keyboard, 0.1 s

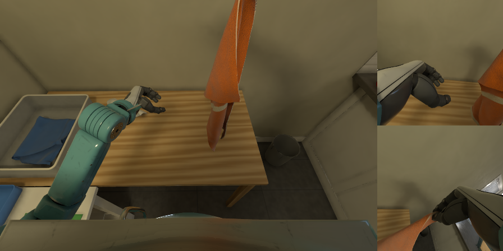R 134 106 443, 10 97 24, 64 -24 73, 0, tips 16 38 125, 22 50 126, 3 46 125. L -97 402 377, 61 71 35, 42 9 -90, 36, tips 15 -22 124, 21 -72 126, 4 -72 125. Base. Head 0 54. Camera 840, 0 81 58, 100 0 0

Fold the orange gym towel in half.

-
